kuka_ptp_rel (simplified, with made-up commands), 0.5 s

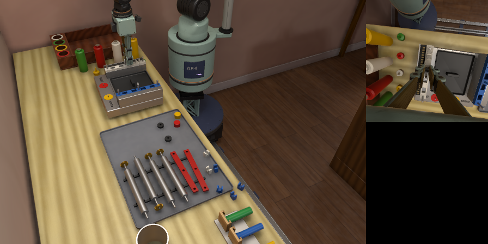R joints 54 18 141 0 22 -161, 301 -367 127, 0 0 -100, 96 29 0, 13. Torso joints 34. Base. Camera 1701 -249 980, -73 8 -68, 11 99 0

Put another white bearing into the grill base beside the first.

PTP_REL {A1 0.00, A2 -0.17, A3 -0.04, A4 -0.01, A5 0.20, A6 0.01}
GRIP(28.1)
